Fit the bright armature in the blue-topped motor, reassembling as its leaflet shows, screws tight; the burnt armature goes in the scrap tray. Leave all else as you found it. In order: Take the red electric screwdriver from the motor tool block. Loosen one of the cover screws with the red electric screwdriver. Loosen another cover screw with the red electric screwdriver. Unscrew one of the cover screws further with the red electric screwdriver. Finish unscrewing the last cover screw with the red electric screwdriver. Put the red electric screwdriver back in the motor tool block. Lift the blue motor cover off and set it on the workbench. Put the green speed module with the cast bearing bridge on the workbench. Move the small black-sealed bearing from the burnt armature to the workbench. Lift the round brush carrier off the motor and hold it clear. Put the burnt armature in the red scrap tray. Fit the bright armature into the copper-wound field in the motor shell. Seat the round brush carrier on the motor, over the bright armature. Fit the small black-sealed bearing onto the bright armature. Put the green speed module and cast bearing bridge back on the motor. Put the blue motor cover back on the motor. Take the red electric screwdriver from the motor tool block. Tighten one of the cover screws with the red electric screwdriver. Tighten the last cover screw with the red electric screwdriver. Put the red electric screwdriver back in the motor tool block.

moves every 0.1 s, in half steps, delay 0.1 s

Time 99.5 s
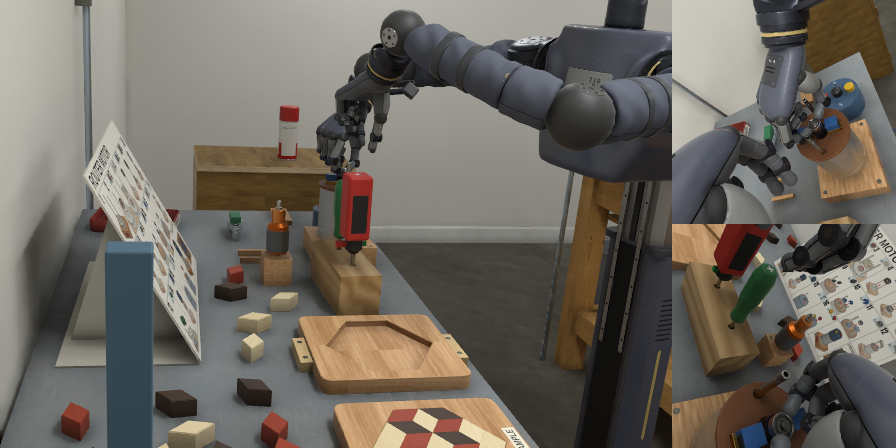C516 R509588627500600500445500416008t517530606i518562608m506543571r491540563l479539557e540544726 L517565594500600500552500415033t514477624i524430625m507430625r490460566l479461559e588539526

Rm500500497l500500498
Rm500500497r499500497l500500498
R500494500
R500482500500498500500m500501498r500501498l500501498e498484500
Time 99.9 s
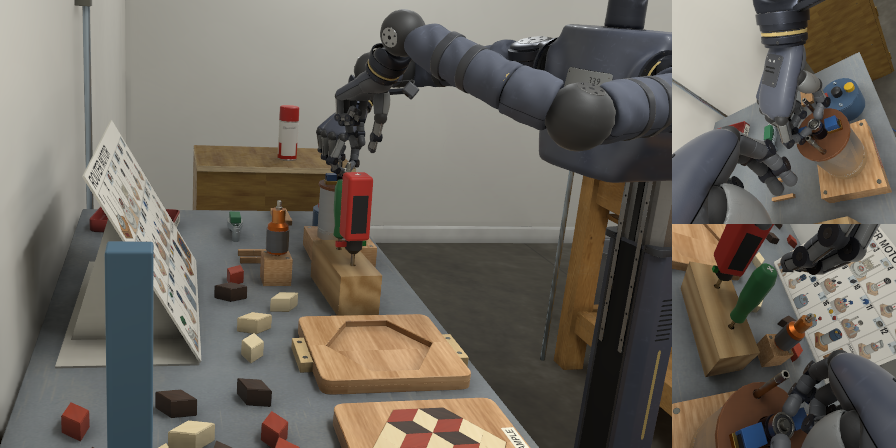C516 R509588627500600500445500416007t517531606i518562608m506543567r490540560l479539555e540544726 L517565594500600500552500415033t514477624i524430625m507430625r490460566l479461559e588539526

R500468500e496480496
R500458500
R502460500m500500499r499501499l500501499
R500466500
